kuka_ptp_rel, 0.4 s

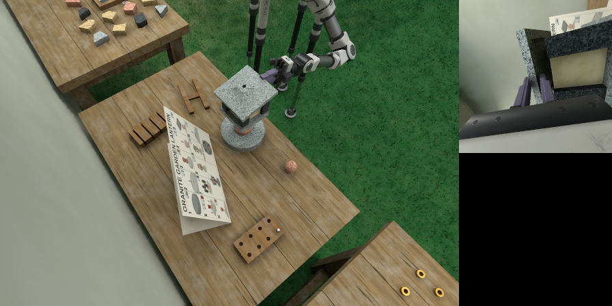R joints -64 44 96 133 -43 -15 85, 669 -268 305, 49 -85 18, 10 -15 -98, 19. Torso joints 632. Base. Camera 1343 -465 1042, -46 5 -89, 11 99 0

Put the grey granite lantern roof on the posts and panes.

PTP_REL {A1 -1.24, A2 0.30, A3 2.64, A4 -1.08, A5 -0.08, A6 4.63, A7 1.11}
GRIP(0.0)
